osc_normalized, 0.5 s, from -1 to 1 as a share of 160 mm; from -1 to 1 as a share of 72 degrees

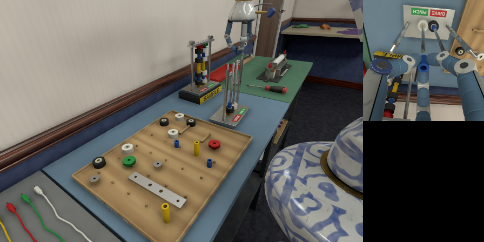R 461 -301 1048, 0 1 -100, 40 92 1, 10, tips 0 -12 146, 11 7 146, -13 7 146. Base. Camera 184 442 1220, 50 -69 -52, -82 -57 -4

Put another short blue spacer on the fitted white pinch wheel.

[-0.006, -0.002, -0.237, 0.000, 0.000, 0.000, 1.00, 0.000, 0.000, 0.000, 0.000, 0.000, 0.000, 0.000, 0.000, 0.000, 0.000, 0.000, 0.000]
